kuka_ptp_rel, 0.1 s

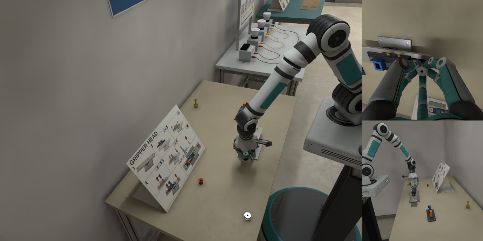R joints -45 28 119 -13 40 8, 387 273 90, 2 -19 -98, 68 72 -13, 21, tips 0 -19 147, 17 -6 145, 10 14 145, -11 15 147, -18 -6 147. Torso joints 758. Base. Camera 113 1067 1004, 49 -59 -64, -82 -57 -9

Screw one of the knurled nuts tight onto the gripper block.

PTP_REL {A1 0.18, A2 -0.22, A3 0.28, A4 0.33, A5 -0.52, A6 11.43}
GRIP(5.8)
